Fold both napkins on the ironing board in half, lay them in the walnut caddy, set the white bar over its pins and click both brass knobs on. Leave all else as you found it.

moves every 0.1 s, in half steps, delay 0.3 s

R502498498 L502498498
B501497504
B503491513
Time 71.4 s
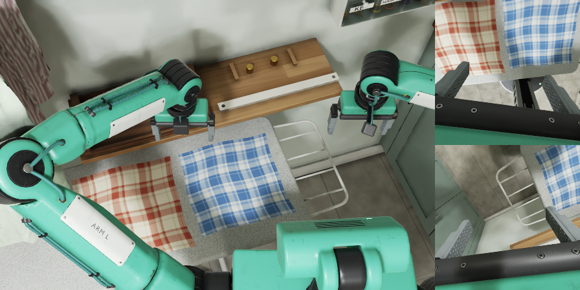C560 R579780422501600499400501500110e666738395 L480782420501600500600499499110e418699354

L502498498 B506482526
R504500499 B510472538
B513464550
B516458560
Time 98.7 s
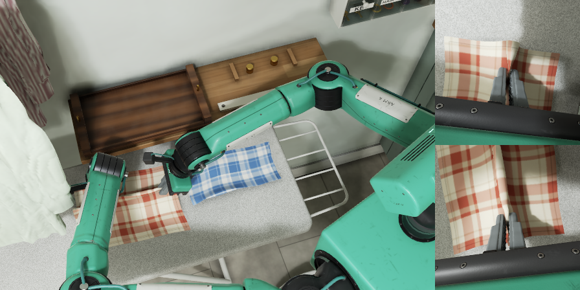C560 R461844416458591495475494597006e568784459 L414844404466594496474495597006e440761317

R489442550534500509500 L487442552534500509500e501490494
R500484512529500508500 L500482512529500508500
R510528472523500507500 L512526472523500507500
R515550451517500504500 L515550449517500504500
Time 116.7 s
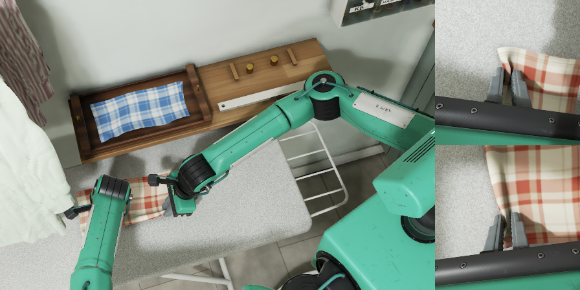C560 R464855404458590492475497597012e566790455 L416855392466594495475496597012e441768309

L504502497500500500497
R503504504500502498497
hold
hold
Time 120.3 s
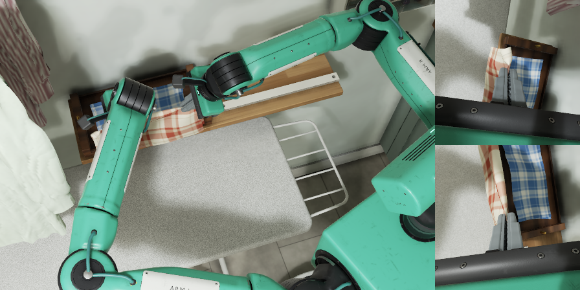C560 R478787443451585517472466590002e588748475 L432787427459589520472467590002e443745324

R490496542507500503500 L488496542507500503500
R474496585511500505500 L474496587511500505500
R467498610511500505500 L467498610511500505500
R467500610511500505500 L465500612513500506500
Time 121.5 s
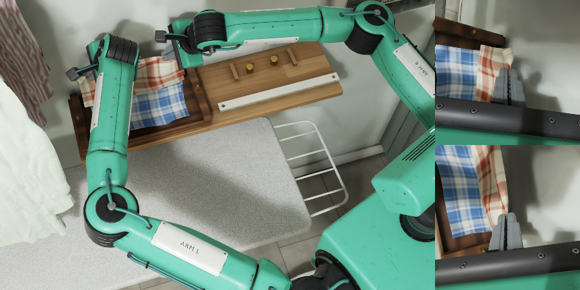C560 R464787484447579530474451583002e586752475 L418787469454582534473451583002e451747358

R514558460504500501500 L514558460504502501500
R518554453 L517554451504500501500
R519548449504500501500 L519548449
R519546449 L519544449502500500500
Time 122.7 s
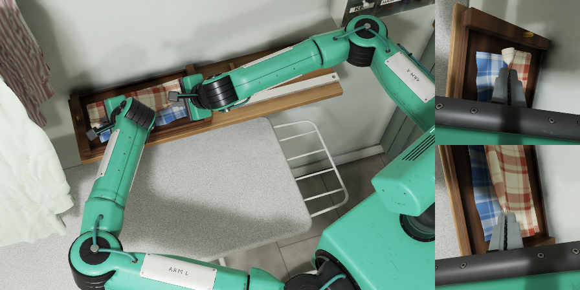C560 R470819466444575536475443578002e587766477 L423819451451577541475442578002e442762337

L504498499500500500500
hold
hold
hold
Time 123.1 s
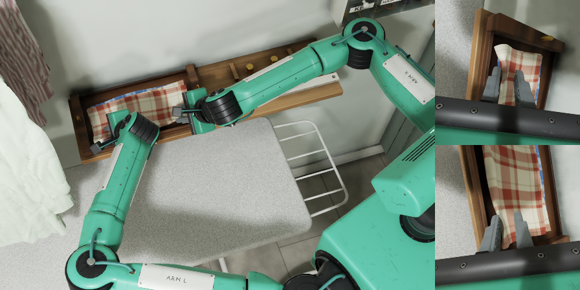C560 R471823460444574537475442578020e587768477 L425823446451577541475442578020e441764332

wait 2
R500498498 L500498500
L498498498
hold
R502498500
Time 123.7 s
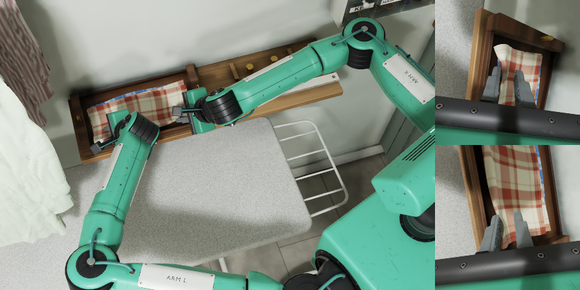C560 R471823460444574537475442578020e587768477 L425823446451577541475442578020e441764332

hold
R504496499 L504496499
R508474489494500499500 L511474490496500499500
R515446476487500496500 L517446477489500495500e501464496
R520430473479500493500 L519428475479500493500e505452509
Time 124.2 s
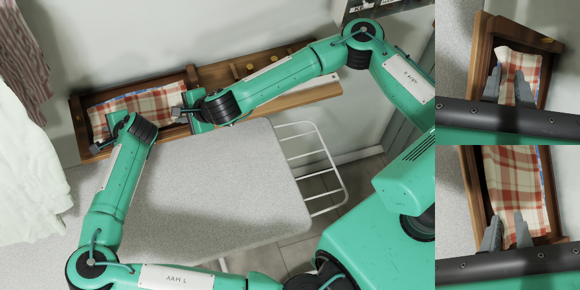C560 R471823460444574537475442578020e586768476 L424823446451577541475442578020e441764332

R522428483470500490503 L520428483470500490503
R548450507472502486500 L539448505470500488500
R579472531477504481500 L564470523474500490500
R603494540485502480500 L584490535480500491500
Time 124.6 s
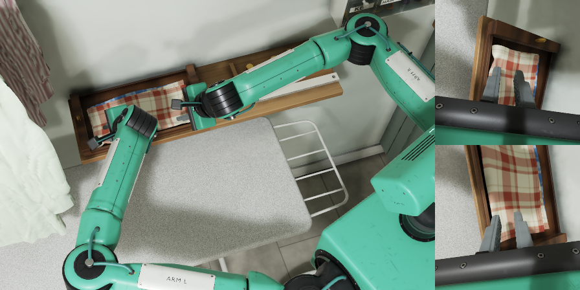C560 R473814456446578531474450583020e587763477 L427814442453581535474449582020e442758331

R611500543489502481504 L588498538487500492504
R611504543492502483500e581492533 L588504534489500492500
R609506543491504481500 L586504534489502492500
R611506545493504481500 L586504536489502492500
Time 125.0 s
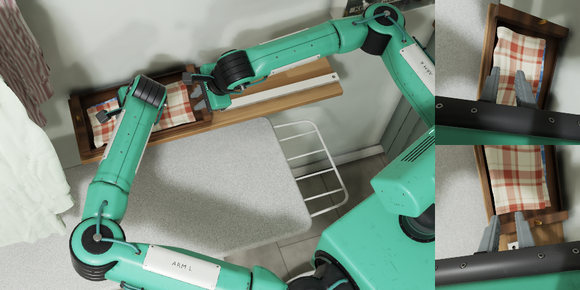C560 R487807461457589517471468590023e598760483 L438807446460590520471467590023e445752343

R612508547493502481505 L586504536489500492504
R612506547491502481500 L588504536489500492500
R611506545491502481500 L588504536489500493500
R609506543493504481500 L586504536491502493500
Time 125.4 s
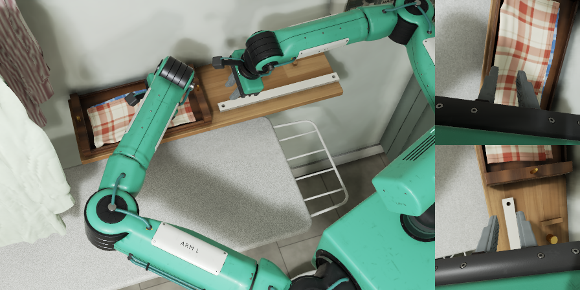C560 R510808470469594513469477592027e616759489 L457808454466593512470477593027e450751357

R609506543493504481504 L586502536491502491505
R609504543491502481500 L584502535489500492500
R609504545491502481500e574496497 L584504535489500492500
R609510545493504483500 L586508534491500491500e556504567
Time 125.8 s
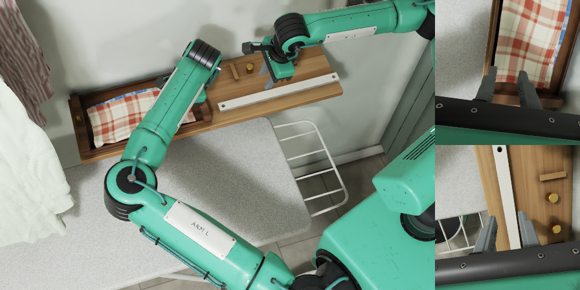C560 R533809480482598507468487594032e634759492 L475810462472596504470487594031e458751372

R609514541495504482500 L588514534493500493500e557508563
R602528536496502488500 L587528532495500497500
R593544531497500494503 L587544528498502498500
R561536518 L559534516
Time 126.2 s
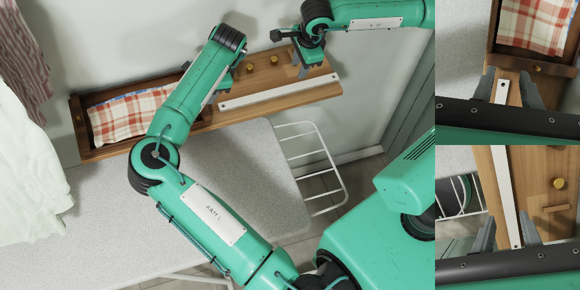C560 R556811490494600502469496595036e652759492 L493811470478598496469497595036e468752386

R525514505 L523514505
R499498496502500498500
hold
hold
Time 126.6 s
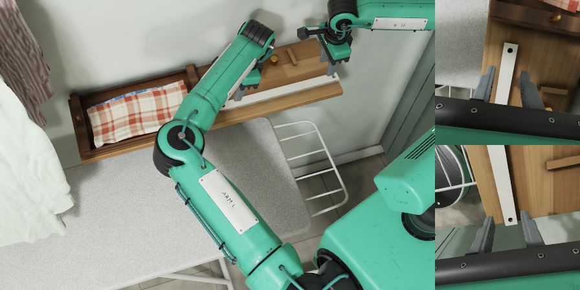C560 R575818496499600499470500595039e668763489 L511818476480598494470500595036e479756396

hold
R504528501 L504526499
R504556501500502500500 L502554498
R502564500 L495562497
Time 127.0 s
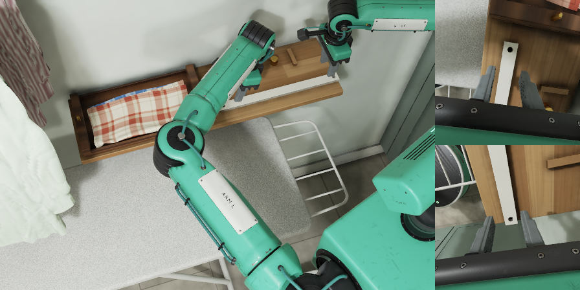C560 R575818496500600500470500595039e668763489 L510819476480598494470500595036e479756396

R500550500 L493550497500500498500
R499534496 L495532495
R499520496 L497518494500500500500
R499506496
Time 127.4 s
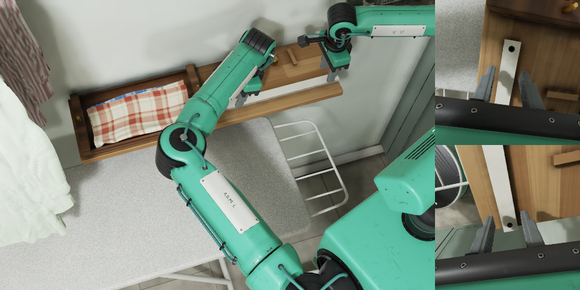C560 R576828497500600500470501596039e668766489 L511827476480598494470500595036e479761397

hold
R500498498500500500461 L499498496500500500464
hold
hold
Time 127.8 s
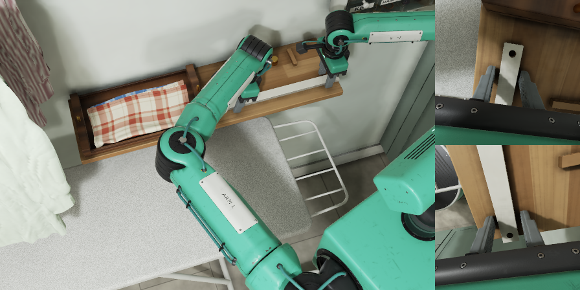C560 R576833497500600500470500596039e668769489 L510833476480598494470500595036e479764397

hold
hold
hold
hold
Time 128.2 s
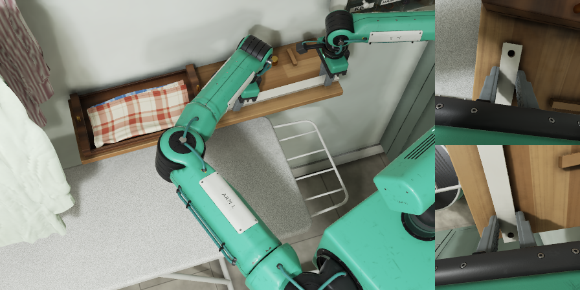C560 R576833497500600499470501595025e668769489 L510833476480598493470500595025e479764397

R499498496
R497498494 L497500494
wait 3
R499460494 L501462494
R499422490 L499424490
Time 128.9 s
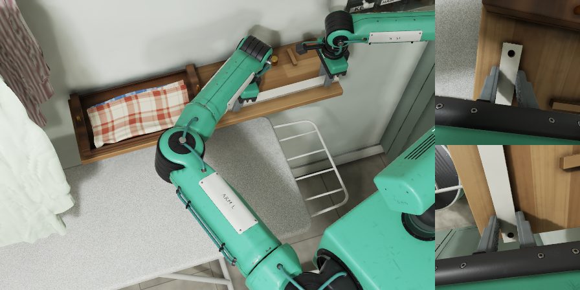C560 R576833496500600499470501595025e668769489 L509833476480598493470500595025e478764396

R490404483e488460502 L490406483
R473414478 L473416478
R441440472 L441442470
R414468466 L414470466
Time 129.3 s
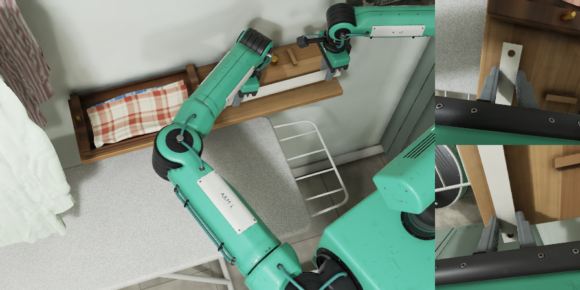C560 R575823496500600500470500595025e668766489 L509823475480598494470500595025e478760396

R400486464 L400490462
R398492464 L398494462e455494452
R400494466 L402496464
R402498465 L402498465
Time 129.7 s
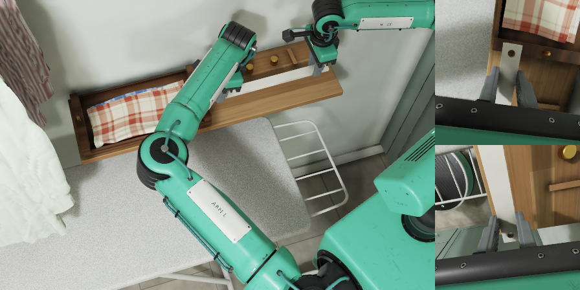C560 R562813490501600499470501595025e657760491 L495813469480598494470500595025e470754388

R400502468 L400502468
R396500468 L398500468
R398502468 L400502468
R398502468 L400502468498500500500
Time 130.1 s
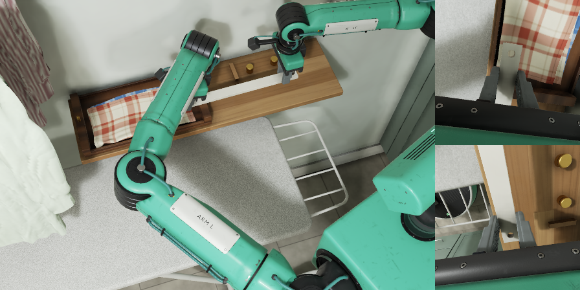C560 R540813483501600499470501595025e635759492 L474812462480598494470500595025e460753377

R401500470503502504500 L403500469
R401500470 L403500469
R401500470 L403500469
R399500470 L403500469
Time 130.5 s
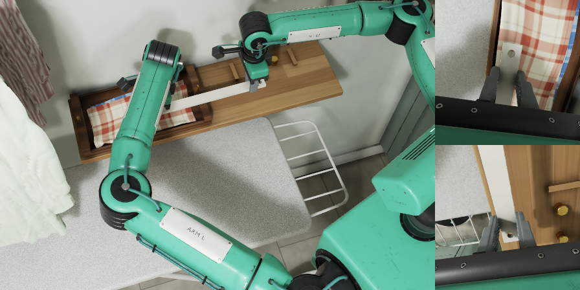C560 R518814477501600499470501595025e613759489 L452813456480598494470500595025e454754367

R399500470 L403500469
R405502471 L407502471
R426500478 L428500478
R451498485503502504500 L455498484
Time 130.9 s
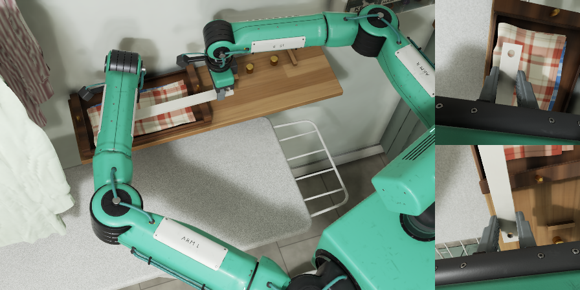C560 R496814471501600499470501595025e592760480 L430814450480598494470500595025e450756360

R481498493 L483496492
R498498498 L500496498
hold
hold
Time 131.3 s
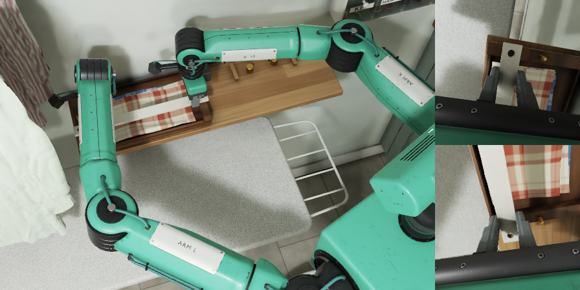C560 R482815466500600500470500595025e576760469 L415814445481598494470500595025e449757357

R501498504 L503498504
R494498527 L496498527
R489500552502504502500 L492498554
R490502560 L492500560
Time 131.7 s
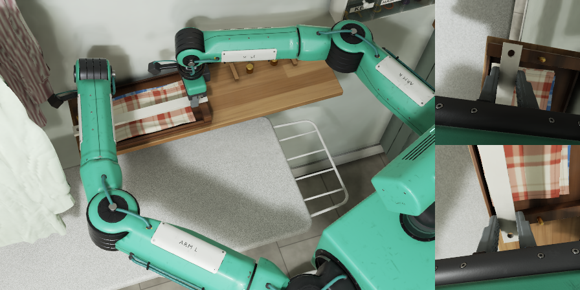C560 R482815466500600500470500595025e576760468 L415814446480598494470500595025e449757357

R493502551 L495500551
R496500531 L496498531
R498500512 L500498514
R500502502 L502502502
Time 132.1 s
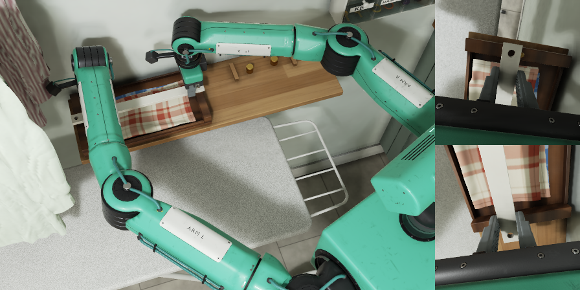C560 R479816477499600499470500595025e573761466 L413815456481598494470500595025e455758369

R502506502 L504508499
R502508502 L506512499
R504510501 L506512499
R504508499 L506510497
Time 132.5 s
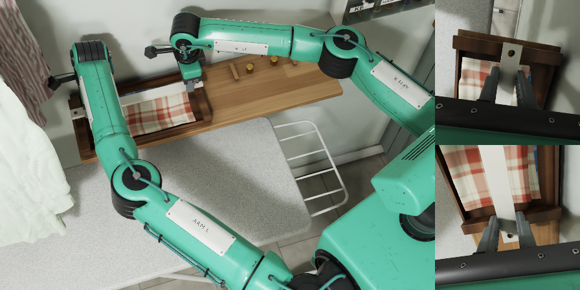C560 R478816479499600500470500596025e572761465 L412816459481598494470500595025e458760375

R504508497 L506508497
R502510500 L504508497
R502510500 L504506497
R504510499 L506506499
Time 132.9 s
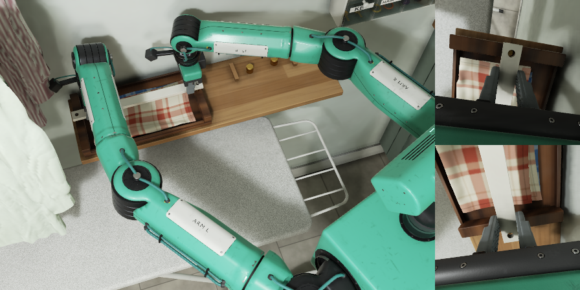C560 R479819480499600500470500595025e572763465 L412819459481598494470500595025e459761375

R504510499 L506508499
R504508499 L506508499
R502504500 L504508497
R502504500 L504510497
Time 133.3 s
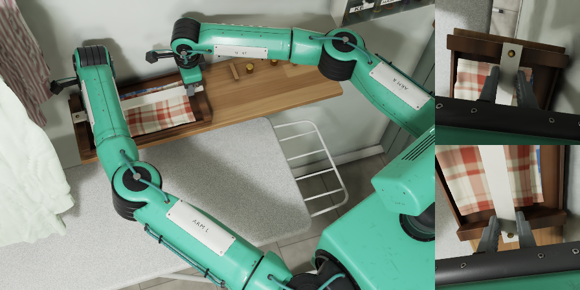C560 R479822480499600500470500596025e572764465 L412821459480598494470500595025e458762375

R502506500 L504510497
R502506500 L506508499
R502504500 L506506499
R502504500
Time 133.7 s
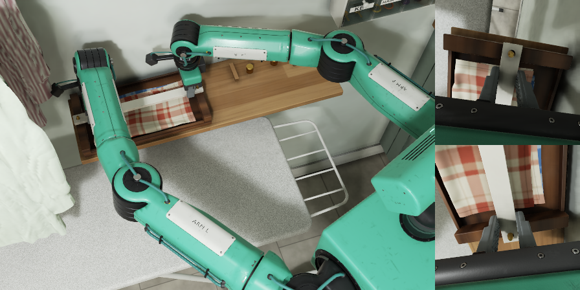C560 R479823480500600500470500596025e571765465 L412823459481598494470500595025e458763375

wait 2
R502504500500500498512 L506506499500500500512
hold
L504504497
hold
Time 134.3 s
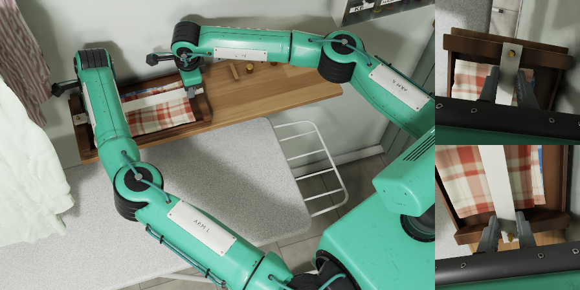C560 R479824480499600500470500596025e571766465 L412823459480598494470500595025e459763376

R508472499 L512470498
R512432500500502502500 L525432503
R525422507501508506500 L550424513505494493500
R547452516502518512500 L585454526512486484500
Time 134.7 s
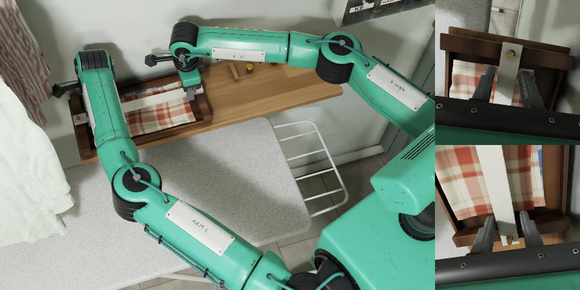C560 R478825480500600500470500595037e571766464 L412825459480598494470500595037e458764375

R562484525500524516500 L608486537515480480500
R569498531499524518500 L615502540517478477500
R569502529499524520500 L615504540519478477500
R568502525501526520500 L613504538519478475500
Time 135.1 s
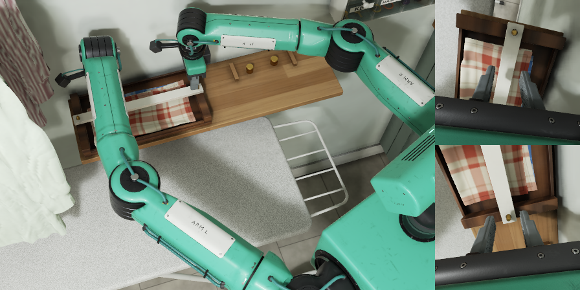C560 R483813481496600501477498597037e579760471 L422813462486599497465498594037e458758374

R568502527501526518500 L615502538519478475500
R569502529501526518500 L615504538519478475500
R569502529501526518500 L613504540519478477500
R569500529501526520500 L613502540519478477500
